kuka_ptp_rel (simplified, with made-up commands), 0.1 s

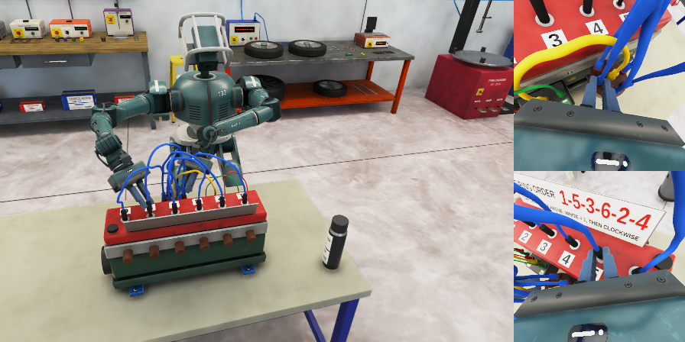R joints 101 41 -96 52 119 -55 -32, 708 -287 272, 58 44 -69, 60 -80 0, 13. L joints 101 0 -99 71 77 -47 44, 583 -162 218, 52 -47 -71, -62 -78 6, 11. Torso joints 232. Base. Camera 1608 -229 954, -80 25 -54, 27 96 5

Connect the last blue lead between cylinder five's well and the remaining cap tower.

R: PTP_REL {A1 -0.51, A2 -0.29, A3 0.11, A4 -0.63, A5 0.12, A6 -0.32, A7 -0.25}
R: GRIP(0.0)
L: PTP_REL {A1 -0.17, A2 -0.41, A3 -0.04, A4 -0.71, A5 0.43, A6 -0.38, A7 -0.66}
L: GRIP(0.1)
